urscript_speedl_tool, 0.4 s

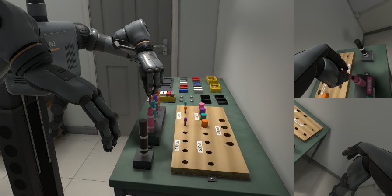R -123 199 363, 0 100 0, 99 0 -17, 96, tips 17 -13 122, 29 106 123, 6 107 125, -18 107 121. L 2 242 725, 0 100 -2, -47 2 88, 2, tips 17 -36 123, 24 -57 124, 6 -53 124, -13 -42 57. Base. Camera 412, -1 34 94, 100 3 0

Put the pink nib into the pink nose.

speedl(in_tool([0.000, 0.000, 0.000, 0.00, 0.00, 0.00]), a=5) # right
rq_move(0) # right
set_thumb([0.000, 0.000, 0.000]) # right
set_index([0.000, 0.000, 0.000]) # right
set_middle([0.000, 0.000, 0.000]) # right
set_ring([0.000, 0.000, 0.000]) # right
speedl(in_tool([0.000, -0.001, 0.046, -0.01, 0.03, 0.00]), a=5) # left
rq_move(255) # left
set_thumb([0.000, 0.000, 0.000]) # left
set_index([0.000, 0.000, 0.000]) # left
set_middle([0.000, 0.000, 0.000]) # left
set_ring([0.000, 0.000, 0.000]) # left
set_base([0.000, 0.000, 0.000])
